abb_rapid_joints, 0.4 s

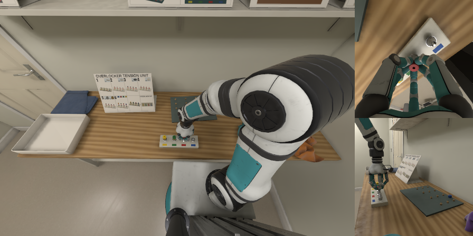R joints -29 8 141 1 31 -141, 349 162 83, 0 0 -100, -98 18 0, 18, tips 0 -16 146, 16 -5 146, 10 14 147, -10 14 146, -16 -5 147. Torso joints 668. Camera 13 191 782, 57 3 -82, 5 -100 0
MoveAbsJ [-28.9,7.7,140.8,0.5,31.4,-141.1], vmax, fine, tool0;
g_MoveTo 17.5;
Set_thumb [0.0,-16.5,146.1];
Set_index [16.0,-5.1,145.8];
Set_middle [9.9,13.7,146.5];
Set_ring [-10.0,13.7,146.3];
Set_little [-15.7,-5.2,146.6];
Set_torso [667.6];

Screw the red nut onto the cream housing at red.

MoveAbsJ [-29.0,8.3,141.0,0.5,30.7,-141.1], vmax, fine, tool0;
g_MoveTo 2.9;
Set_thumb [0.0,-6.5,140.8];
Set_index [3.0,-1.1,138.8];
Set_middle [-0.8,1.5,137.5];
Set_ring [-1.5,1.9,137.8];
Set_little [0.4,0.2,137.8];
